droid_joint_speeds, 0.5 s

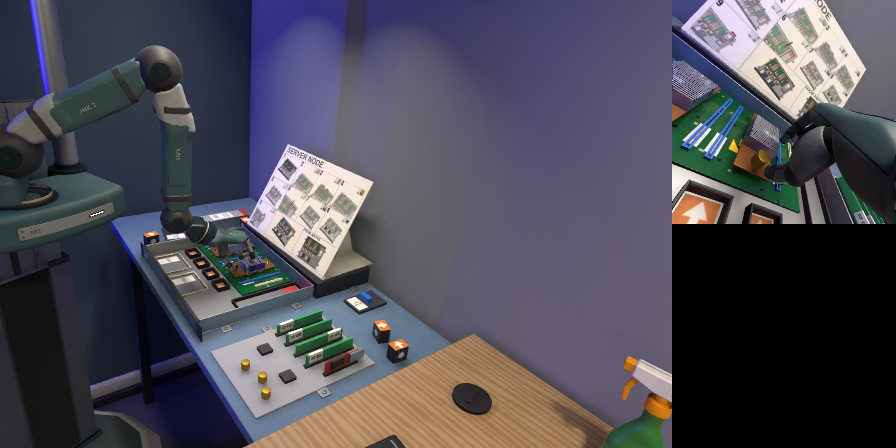R joints -56 53 130 -58 0, 319 412 903, 17 26 -95, 53 79 31, 24, tips 15 20 124, 15 74 125, 6 43 74. Torso joints 766. Base. Camera 1090 -450 1548, -45 80 -40, 85 52 9

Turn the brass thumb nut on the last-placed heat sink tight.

[-0.11, 0.01, -0.10, 0.08, -0.01, 0.75, 0.004, 0.000, 0.001, 0.000, 0.000, 0.000, 0.000, 0.000, 0.000, 0.000, 0.000, 0.000, 0.000]
